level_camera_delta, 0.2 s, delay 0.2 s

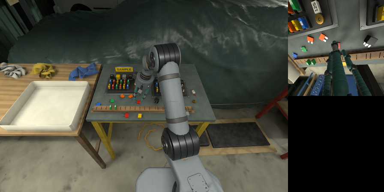R -36 700 604, -23 97 5, 86 17 48, 44. Base. Head 0 49. Camera 756, 0 75 66, 100 0 0

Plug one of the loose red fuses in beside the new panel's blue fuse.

R500501498526417504500 B500500500
